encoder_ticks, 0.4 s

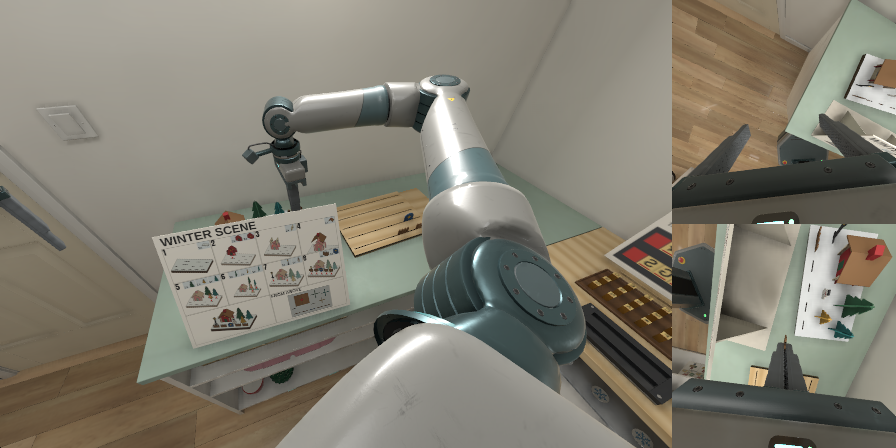R joints 105 60 -104 113 97 -86 -16, 543 -354 198, -1 0 -100, 93 -38 0, 2. L joints 104 27 -91 80 101 -98 58, 684 160 309, 0 1 -100, 9 -100 -1, 128. Torso joints 706. Base. Head -47 44. Camera 112 -62 635, 49 -53 -70, -73 -68 0
3248,2731,861,3332,3147,1064,1863,2,3232,2358,1017,2954,3199,931,2710,128,706,0,0,2048,1512,2550

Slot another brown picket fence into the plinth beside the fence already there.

3233,2551,868,3196,3176,1090,1895,0,3234,2358,1018,2954,3200,929,2710,128,704,0,0,2048,1514,2549
